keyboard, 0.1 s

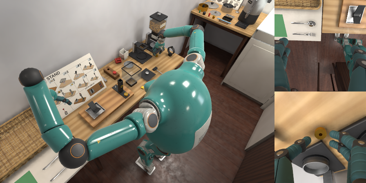R 231 1016 1268, -6 98 17, -96 -1 -29, 38, tips 0 -28 145, 12 27 146, -12 27 146. L -349 680 401, 1 100 1, 68 -1 73, 126, tips 0 75 145, 12 -74 147, -12 -74 147. Base. Camera 1059, 3 79 62, 100 -4 0

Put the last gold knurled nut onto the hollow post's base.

-
